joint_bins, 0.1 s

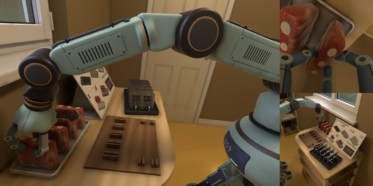R joints -11 63 43 -8 50 -73, 734 129 91, 30 -3 -95, 4 100 -1, 36, tips 0 -32 146, 18 14 144, -18 14 144. Torso joints 277. Base. Camera 445 455 435, -1 -92 -40, -99 -4 10

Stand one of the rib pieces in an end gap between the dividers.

128 125 129 128 130 128 37 128 128 128 129 127 128 127 127 128 128 128 128 128
